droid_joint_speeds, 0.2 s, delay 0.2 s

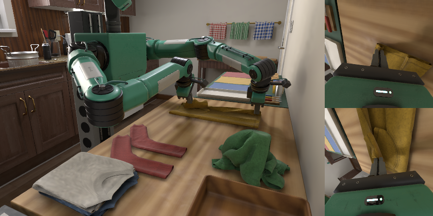R joints 73 40 -75 122 -92 64 -101, 464 -12 63, 0 60 -80, 0 -80 -60, 3. L joints 95 -7 -112 39 91 -98 44, 749 43 36, -1 45 -89, 1 -89 -45, 3. Torso joints 497. Base. Camera 775 -951 352, -41 86 -32, 90 43 -1

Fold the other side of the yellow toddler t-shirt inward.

[-0.12, 0.11, 0.00, 0.02, -0.02, -0.12, -0.14, 0.97, -0.05, -0.10, -0.04, -0.15, -0.04, -0.03, -0.05, 0.99, 0.000, 0.000, 0.000, 0.00]
